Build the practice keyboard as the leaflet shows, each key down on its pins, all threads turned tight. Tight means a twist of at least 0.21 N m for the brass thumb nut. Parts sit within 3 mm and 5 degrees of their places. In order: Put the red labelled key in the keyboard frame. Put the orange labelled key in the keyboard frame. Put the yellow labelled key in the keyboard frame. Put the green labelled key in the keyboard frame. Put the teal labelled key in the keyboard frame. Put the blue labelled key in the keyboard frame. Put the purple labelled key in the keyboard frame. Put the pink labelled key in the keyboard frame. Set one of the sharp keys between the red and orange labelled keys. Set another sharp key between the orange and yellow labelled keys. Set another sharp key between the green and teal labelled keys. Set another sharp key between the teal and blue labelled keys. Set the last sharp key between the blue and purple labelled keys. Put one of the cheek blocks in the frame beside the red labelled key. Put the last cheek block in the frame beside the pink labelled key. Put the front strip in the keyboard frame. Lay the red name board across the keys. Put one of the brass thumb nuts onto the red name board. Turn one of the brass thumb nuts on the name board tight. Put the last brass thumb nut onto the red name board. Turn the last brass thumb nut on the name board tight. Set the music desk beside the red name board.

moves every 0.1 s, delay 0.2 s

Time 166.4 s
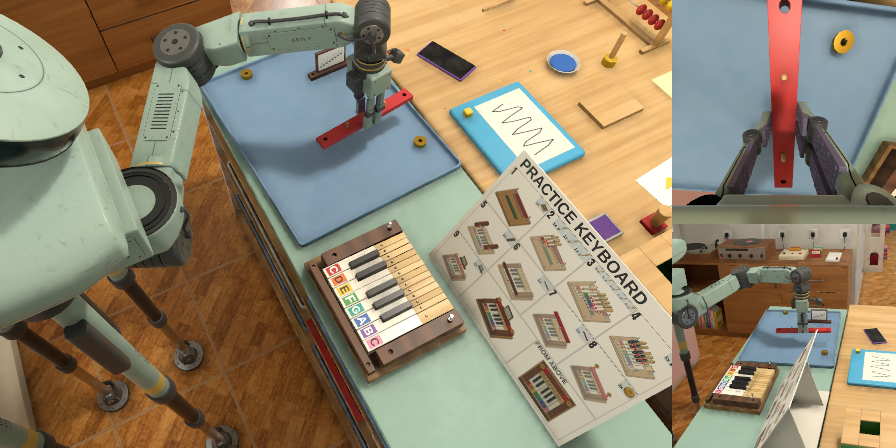C559 R519727456500600500562500422029e429684454

R516498439500467500500e523488494
R516500439499467500500e526487492
R516500437499467500500e529485490
R516500437499467500500e532484487
R516500439499468499500e534484484
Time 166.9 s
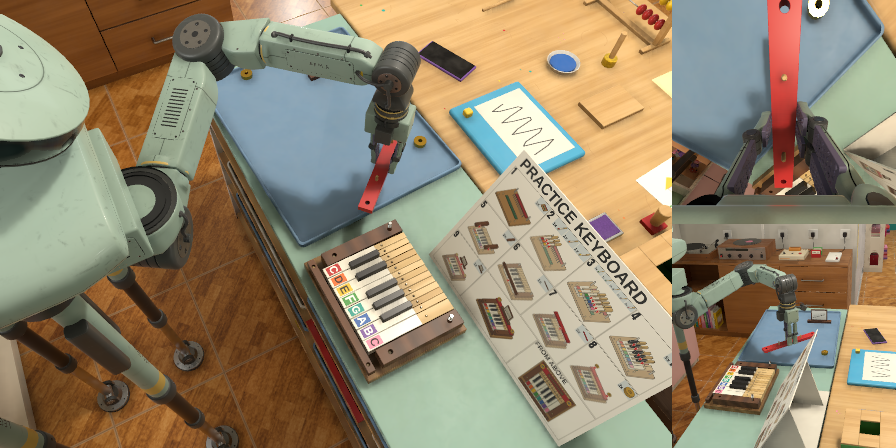C559 R527726422499600501596501472029e441676451

R516500439499468499500e537490483
R516500439500468500500e541500483
R515501440499473500500e541500480
R515502444499479500500
R512503454500487499500e534506481
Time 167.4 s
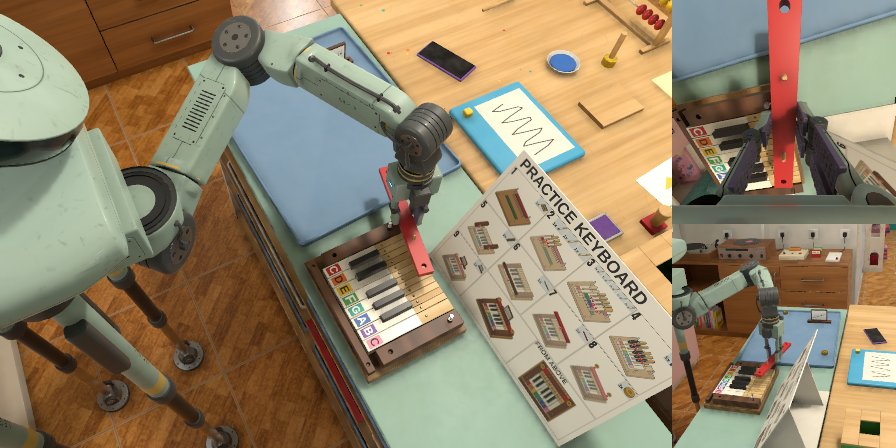C559 R536726388499600501595500531029e461670442

R509504464500494499500e528513486
R506506477499497500500
R504505487
R501503496
R500501499
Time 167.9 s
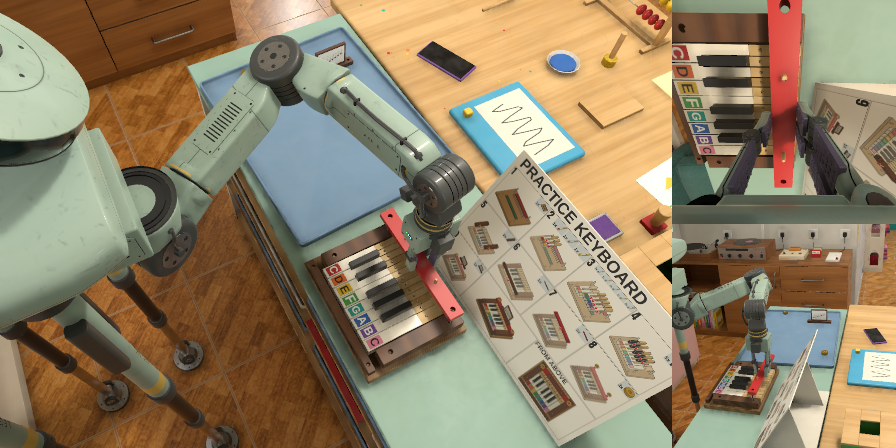C559 R541728368499600500588501547029e478672432

hold
hold
R500501500
R500503500
R500505500
R500506500
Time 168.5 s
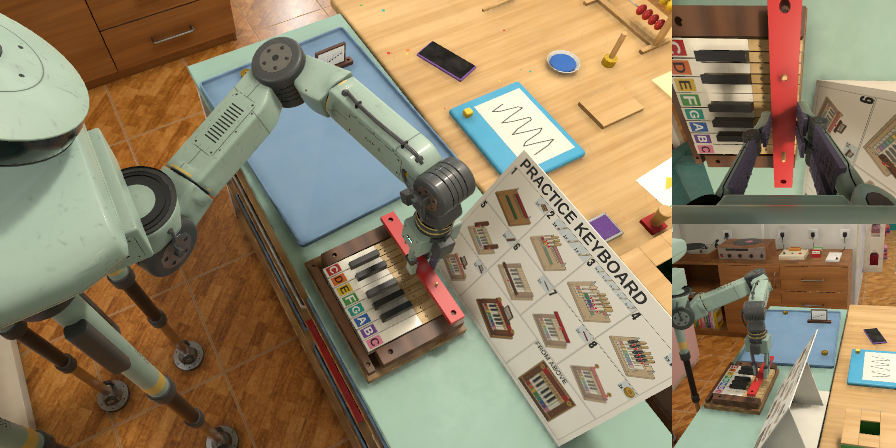C559 R541729367499600500588500547029e479673432

R499506500
R499505500
R500505501
R500505500
R500505500
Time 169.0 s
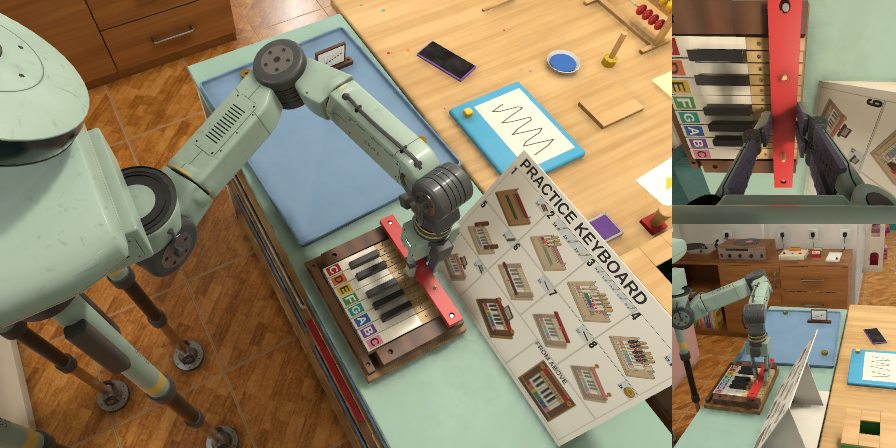C559 R541732367500600500588500547029e479675432

R500505500
R500505500
R500506500
R500504500
R500502500
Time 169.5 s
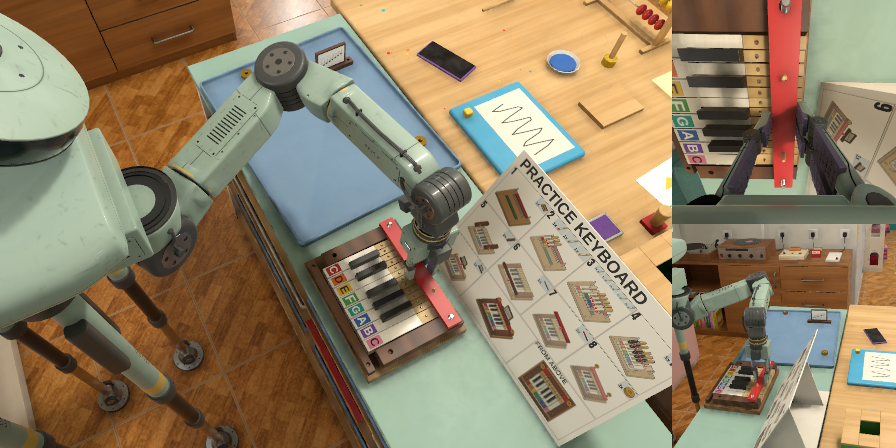C559 R541735367499600500588500547029e479676433

hold
hold
R500501500500500500510
hold
hold
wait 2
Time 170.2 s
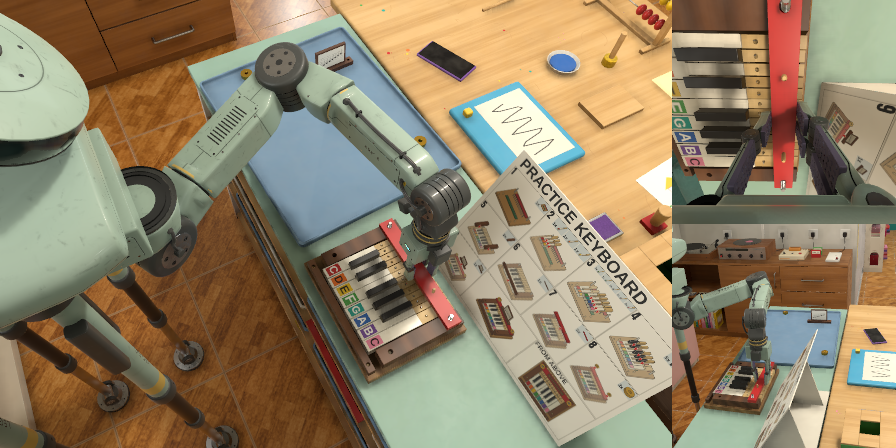C559 R541736367500600500588500547033e479677433

R500500500500500500493
hold
hold
hold
hold
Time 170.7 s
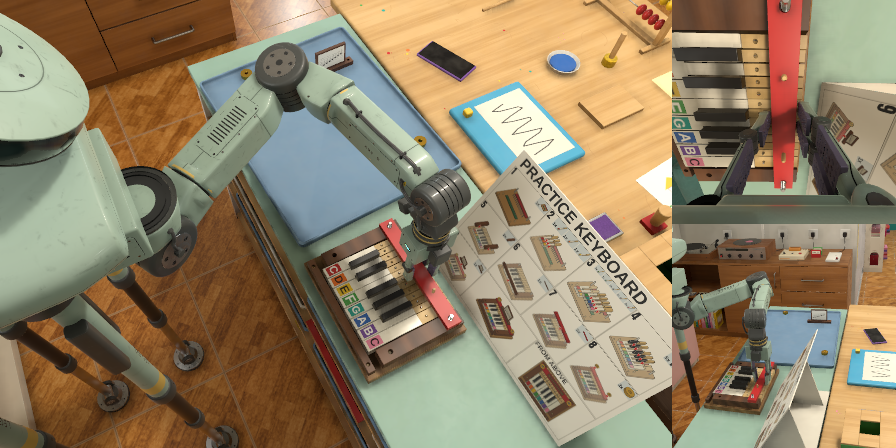C559 R541736367500600500588500547032e479677433

R500493500e498494499
R500486502500500500509e497491499
R501481510500499500500e493491502
R503480521500496500500e488493507
R504484538500487500500e481492511
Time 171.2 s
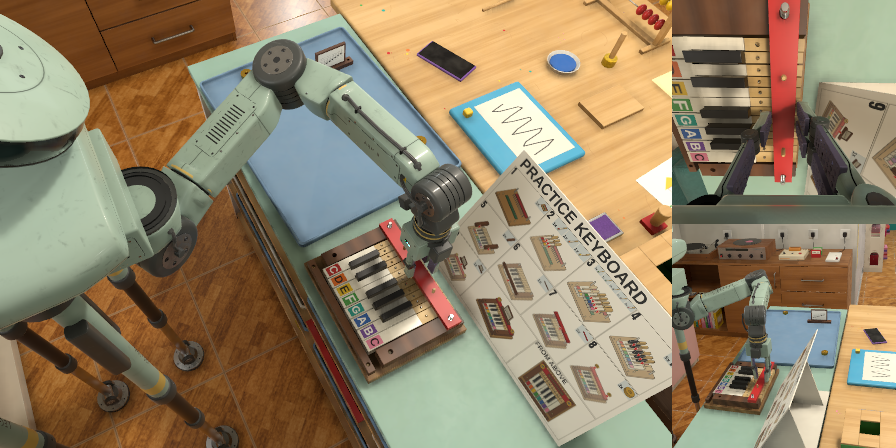C559 R541732368500600500588500547034e479675433

R505490551500477500500e476495515
R506495559500465500500e474495515
R507499560500458500500e476495512
R507500562500454500500e478494510
R506500561500454500500e482494507
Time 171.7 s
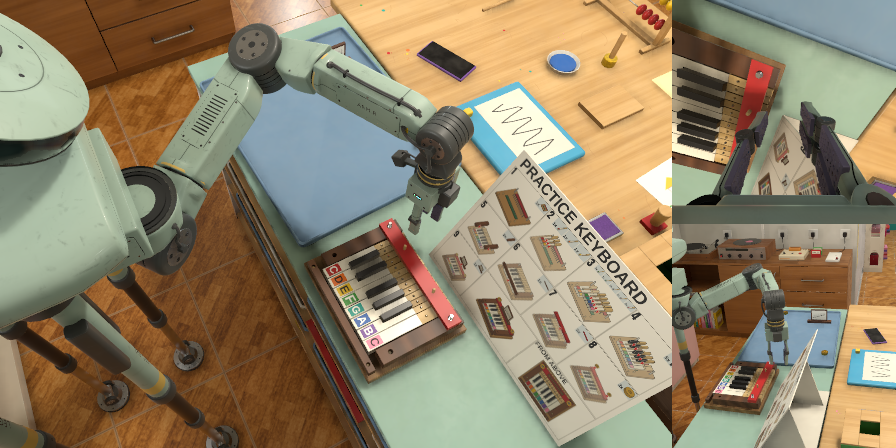C559 R544726393500600500561500579041e468671439

R506500563501453500500e485495505
R506501562501453500500e489498504
R506503562501453500500e494499503
R506505560501456500500e498502502
R506509558501464500500e502506501
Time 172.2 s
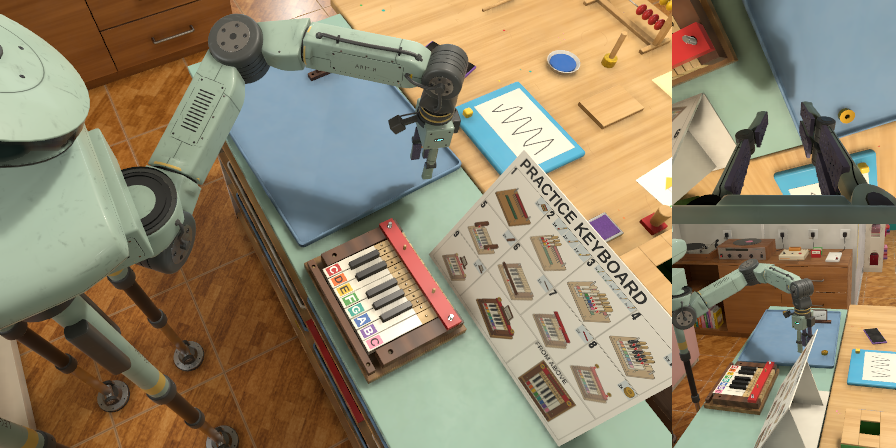C559 R547726426500600499478501597041e459669443

R506513553501474500500e505509501
R505518538501486499500
R503522524501494499500
R502520512
R501513503
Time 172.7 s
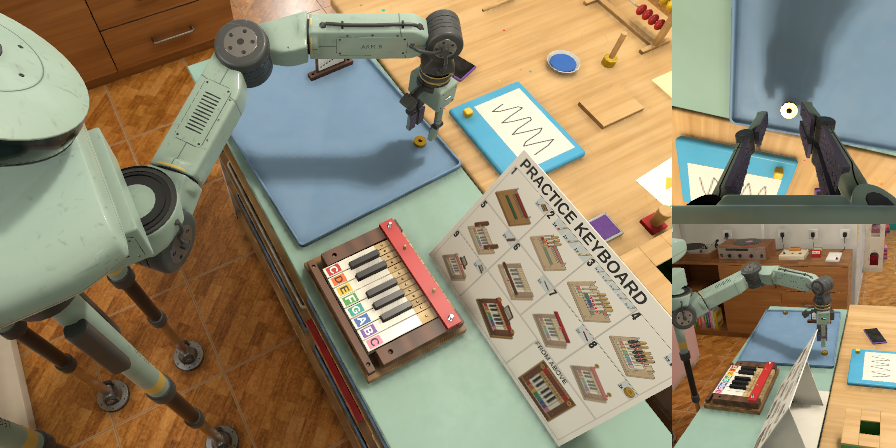C559 R550733453500600499433500574041e460673444

R500506499
hold
hold
hold
R500504500
R500510500
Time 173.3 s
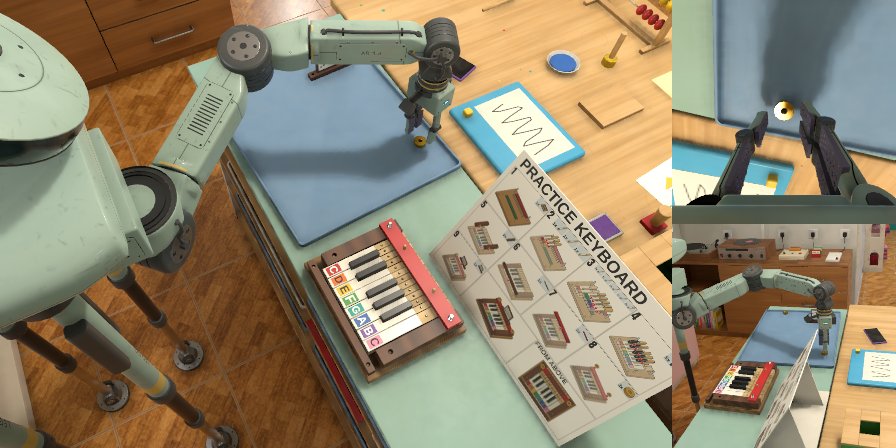C559 R550738455500600500432500574041e460677445

R500515500
R500516500e501505501
R500514499e501502500
R500509499e500503501
hold
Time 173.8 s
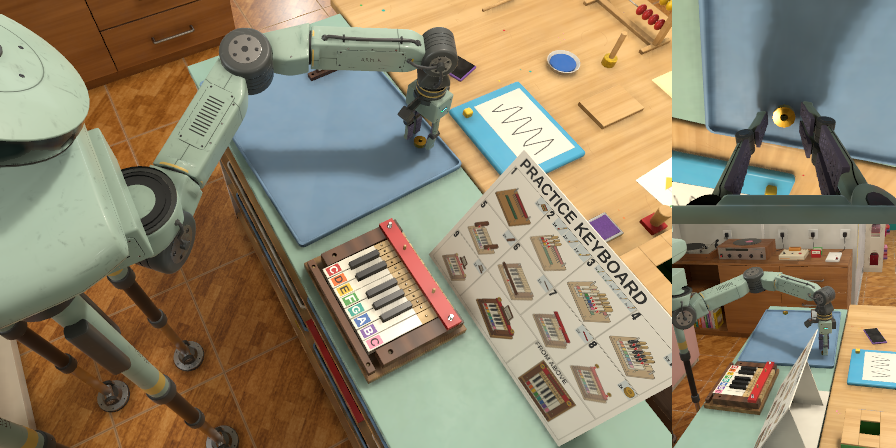C559 R550744455500600500432500574041e460679446

hold
R500500500
R500500500500499500460
hold
R500500500500500500500
hold
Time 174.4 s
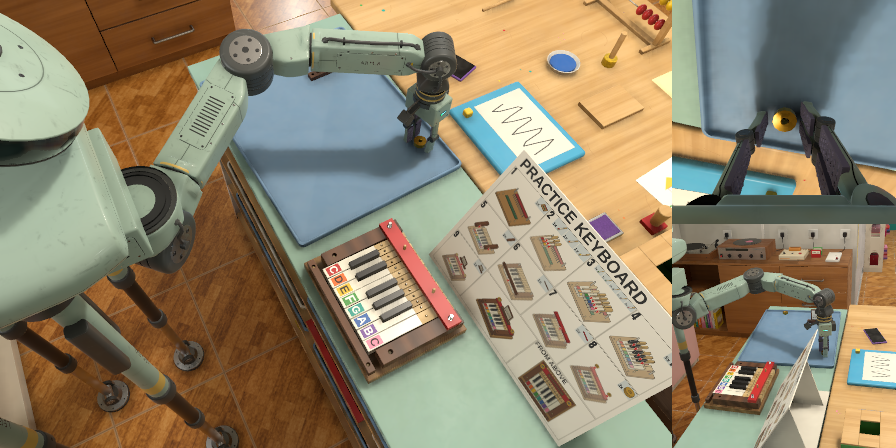C559 R550746455500600500432500573039e460680446

hold
hold
hold
hold
hold
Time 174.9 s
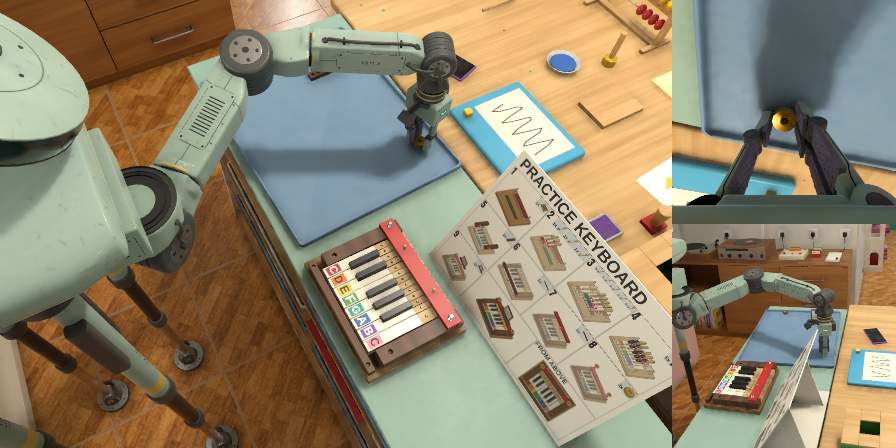C559 R550746455500600500432500573028e460680446

hold
R500493500
R499484498
R497470492500498500500
R494462482500494500500e494475495
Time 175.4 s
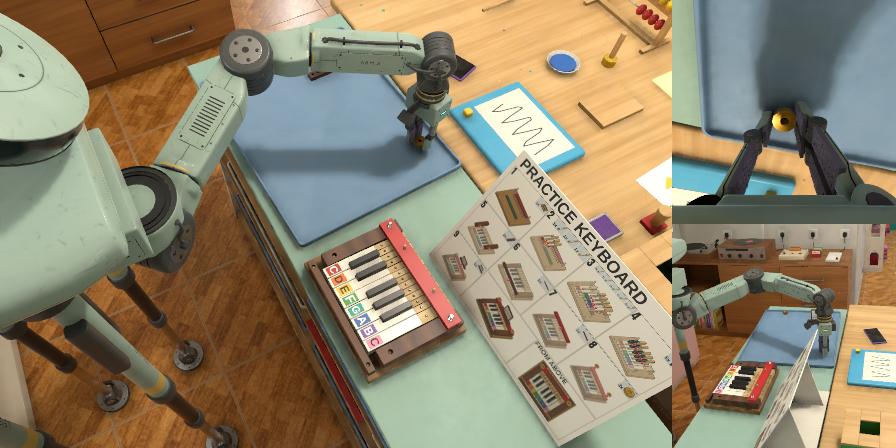C559 R550745455500600500432500573028e460680446

R489463467500483501500e489475496
R484472454500472501500e486485500
R481482445500464500500e485495504
R480491442499461500500e489499504
R480497440498459501500e494502503
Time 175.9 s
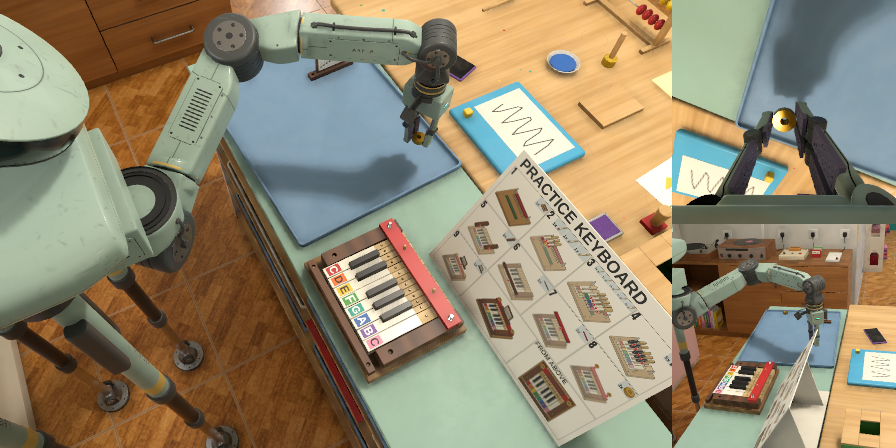C559 R546728441500600501416500555028e455670445

R479500438499458501500e498499500
R480501442499463500500e503503500
R481502445499468500500e505500498
R484504453499477501500
R488504464499488501500
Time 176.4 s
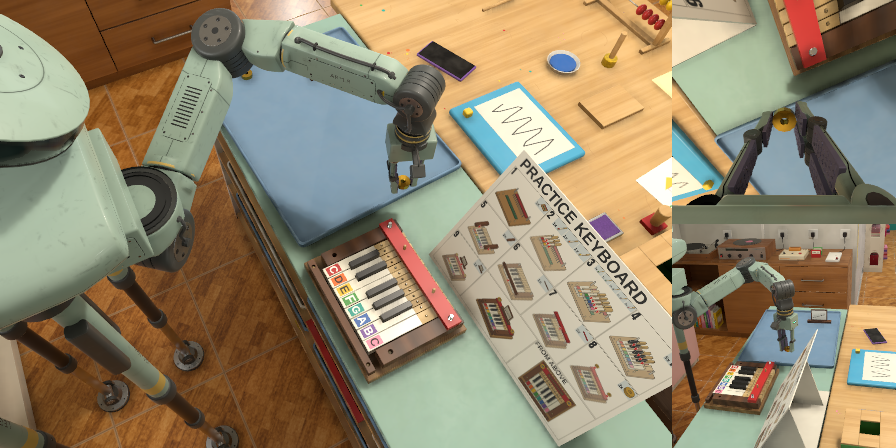C559 R534725409500600501401501484028e452669446

R492505477499494500500
R496506488
R499504495
R500502498
hold
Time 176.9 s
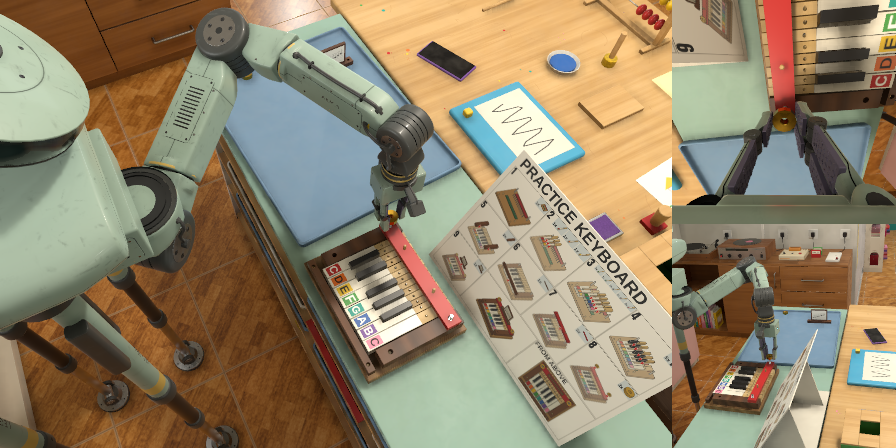C559 R528728392500600501408500461028e455667444

hold
hold
R500502500
R500504500
R501505500
R501504500
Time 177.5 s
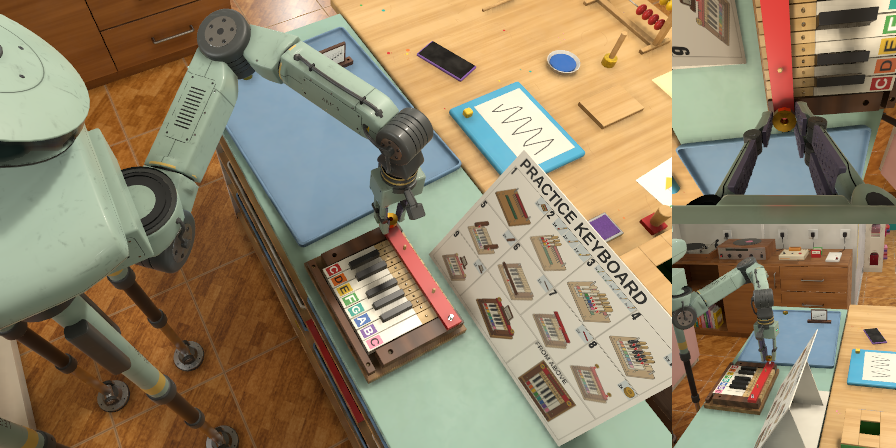C559 R528729392500600500408500461028e455668444

R500505500
R499505500
hold
hold
R500501500500512500500
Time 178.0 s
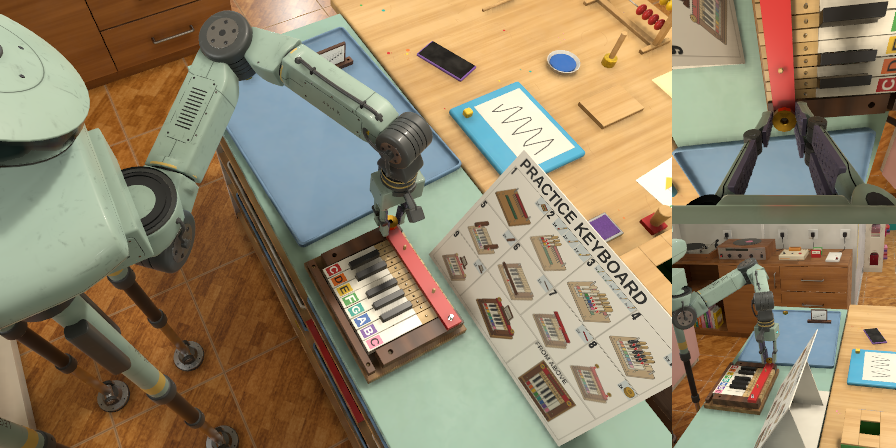C559 R529731392500600500408500461028e455669444

R500501500500525500500e502507502
R500501500500538500500
R500501500500549500500
R500501500500553501500e504516504
R500501500500554501500
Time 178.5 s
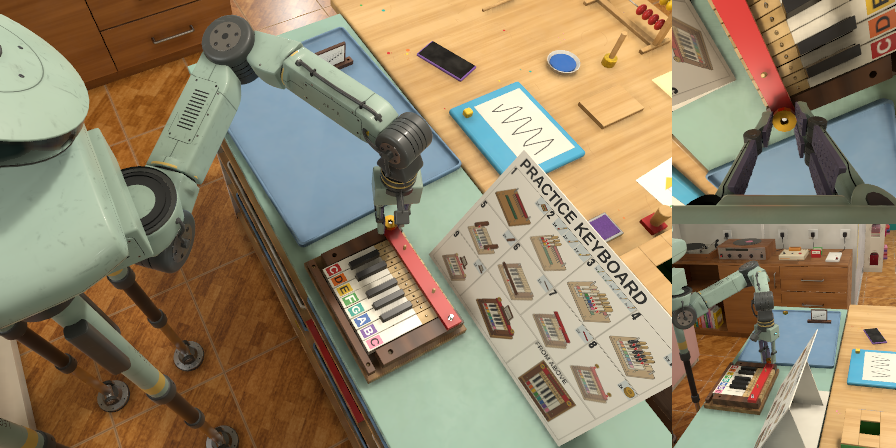C559 R529731392500600500400500504028e456672445

R500501500500554500500e504515502
R500501500500554500500
R500501500500554501500e505514501
R500501500500555501500
R500501500500553500500e504513501
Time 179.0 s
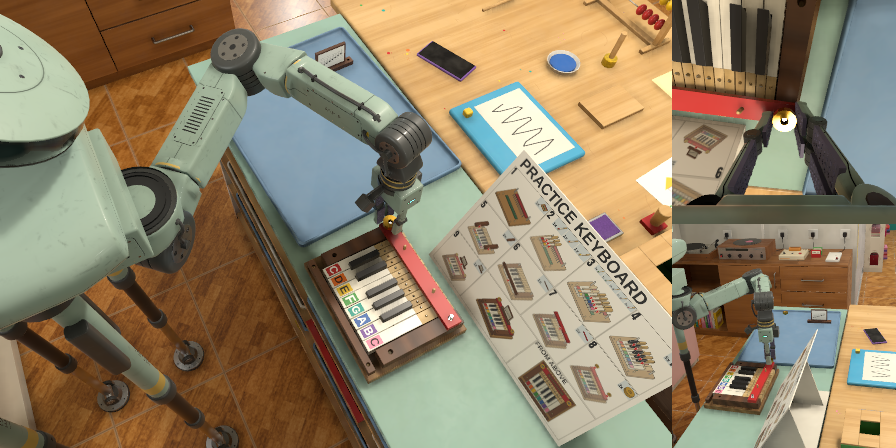C559 R528731392500600500451500587028e458681447

R500501500500554500500e503507500
R500501500500554500500e500496499
R500501500500554500500e499498500
R501501500500555500500
R501501500500555500500e501502500
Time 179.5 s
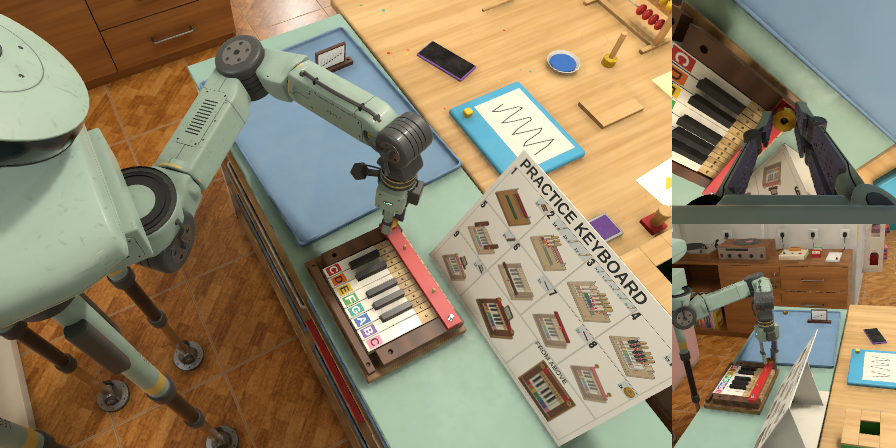C559 R528731392500600500548500588028e459685447

R501501500500553500500e497491500
R501501500500554500500
R501501500500554500500e502505500
R501501499500554500500e498494500
R501501499500555500500e499497500
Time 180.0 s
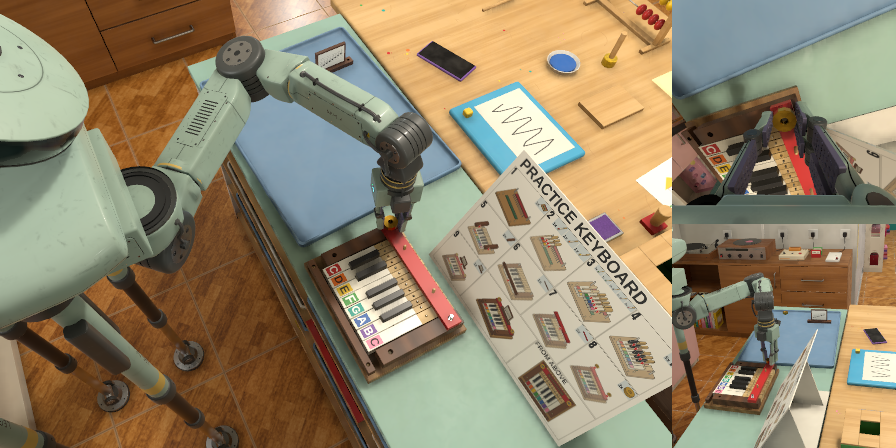C559 R528731392500600500600500506028e459686447

R501501499500554500500
R501501499500554500500e501502500
R500501499500554500500e499493499
R500501499500554500500e500500500
R500501499500555501500
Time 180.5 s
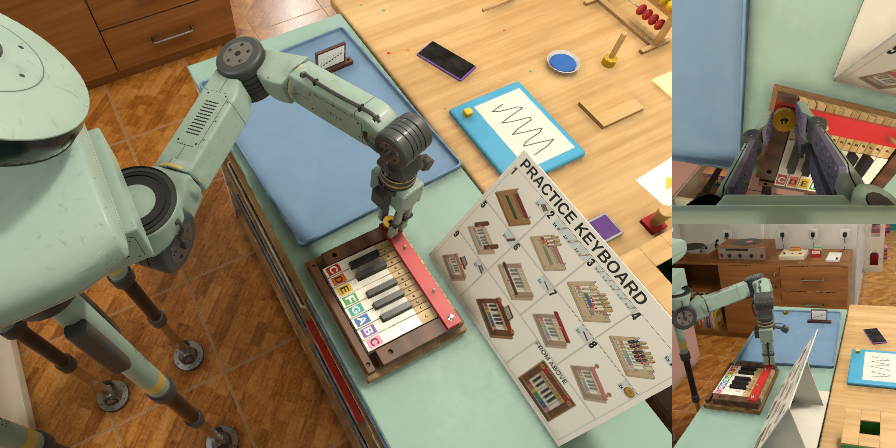C559 R528731392500600501557500418028e459686447

R500501499500555501500e503512501
R500501499500549500500
R500501499500531500500
hold
hold
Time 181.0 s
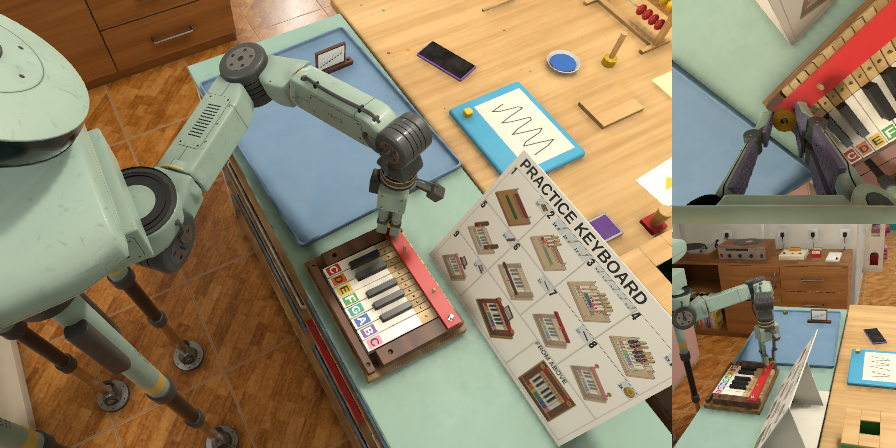C559 R529731392500600500466500406028e460690448

hold
R500501499500488500510e499496500
R500501499500475500508
R500501499500460500500e497490500
R500500500500448500500
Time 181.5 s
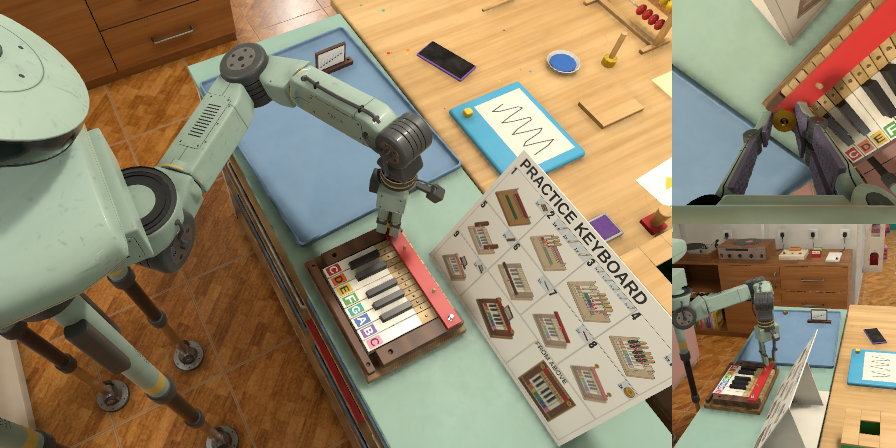C559 R529732392500600500474500403030e460690448

R499499501500443500500e496486499
R500500500500443500500
R500500500500443500500e496485499
R500500500500443500500
R500500501500443500500e495483498
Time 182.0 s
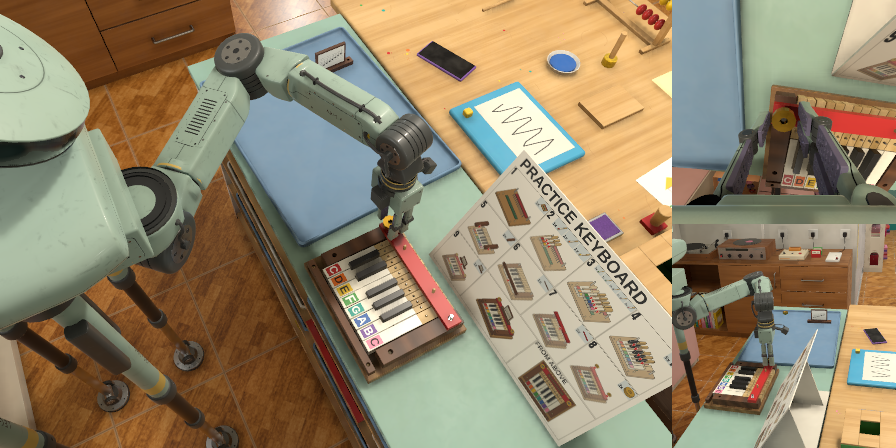C559 R528732391500600500567501425036e459684447

R500500500500441499500
R500499500500443499500e495484497
R500499500500442500500e496481495
R500500500500441500500
R500500500500442500500e499498500
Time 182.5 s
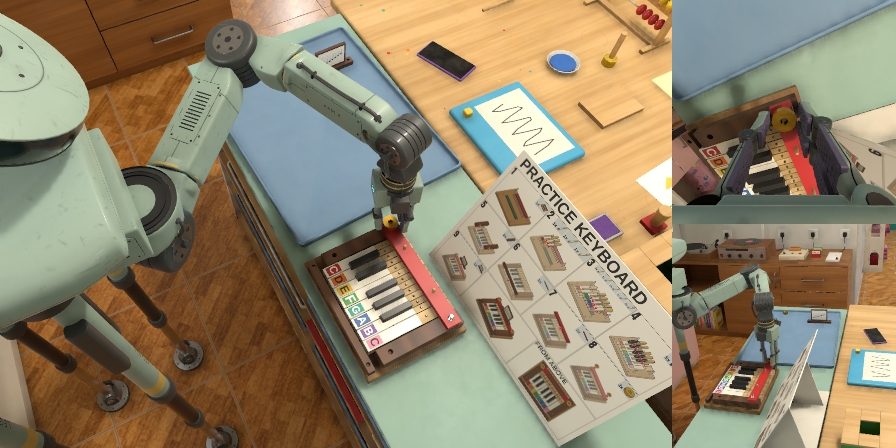C559 R528732392500600500597500524036e457675446

R500500500500443500500
R500500500500443500500e500503501
R500500500500442499500
R500500500500442499500e500502501
R500500500500441500500e501502501
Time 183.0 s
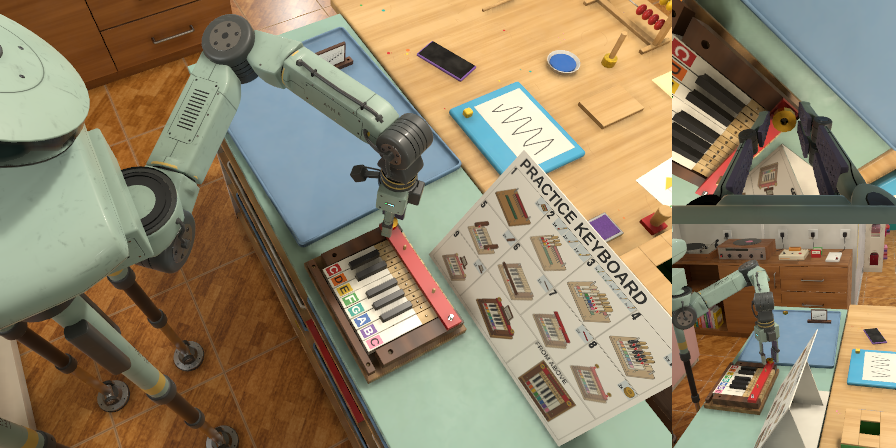C559 R528732392500600500524500597036e456671445

R500500500500443500500
R500500500500442500500e501502500
R500500500500442500500
R500501500500443500500e501504501
R500500500500443499500
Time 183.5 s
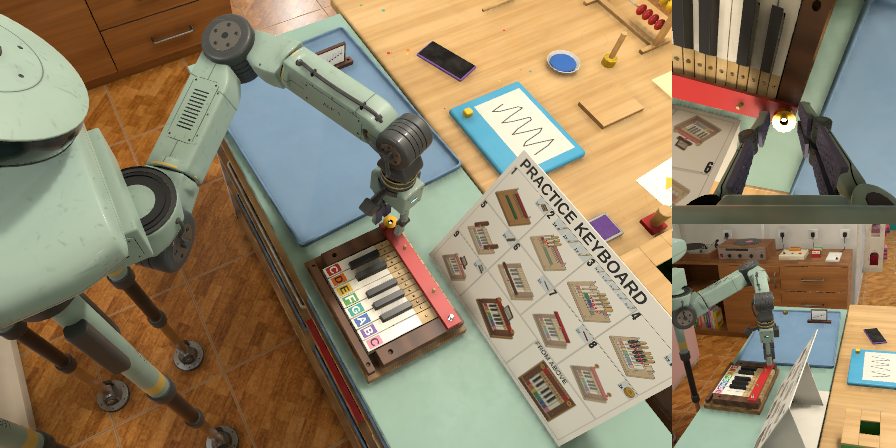C559 R528732392500600500424500565036e456671445

R500500500500443499500
R500499500500447500500e498490497
R500500500500466500500
hold
R500500500
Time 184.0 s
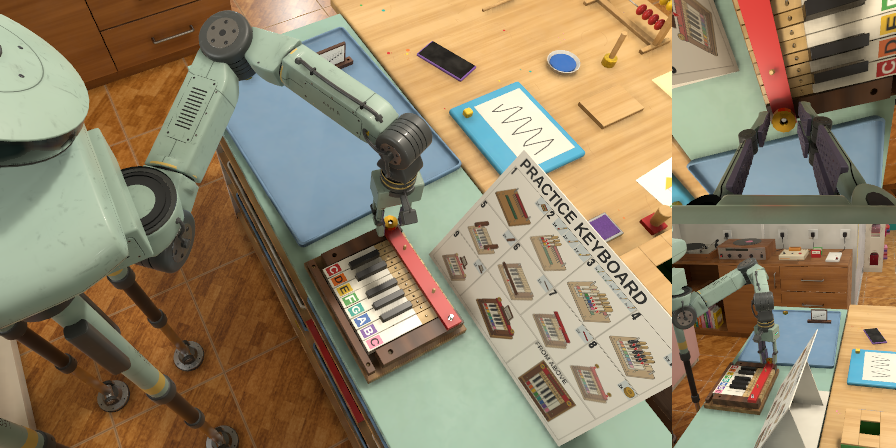C559 R529732392500600500405500470036e455669444

hold
R500500500500502500464
R500500500500512500500
R500500500500524500500
R500500500500537500500
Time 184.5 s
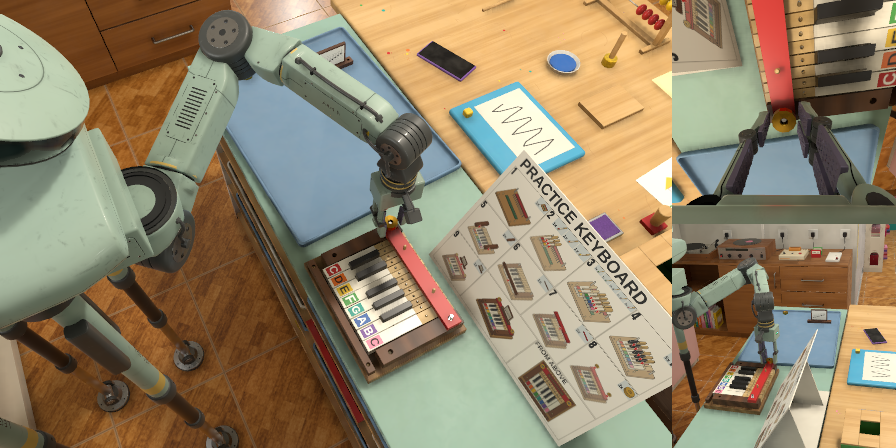C559 R528732392500600500405500468034e455669444

R500500500500548500500
R500500500500553501500e504517504
R500500500500553501500
R500500500500554500500e503515503
R500500500500554500500
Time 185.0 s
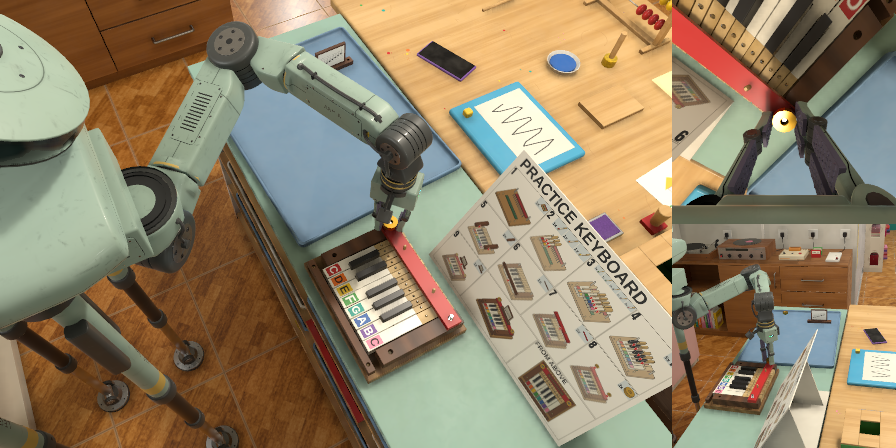C559 R529732392500600500411500546028e457676446

R500500500500553500500e504513501
R500500500500554500500
R500500500500554500500e503512501
R500500500500554500500e502505500
R500500500500552500500e501494498
